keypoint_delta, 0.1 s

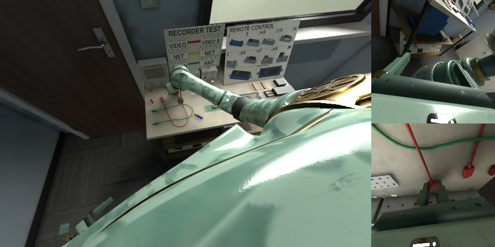R -59 556 509, -18 90 40, -92 0 -40, 20. L -285 615 -66, 58 40 71, 81 -41 -42, 110. Base. Camera 1387, 0 88 48, 100 0 0

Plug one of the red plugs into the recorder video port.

R498479510492500494527500513 L500500500 B500500500
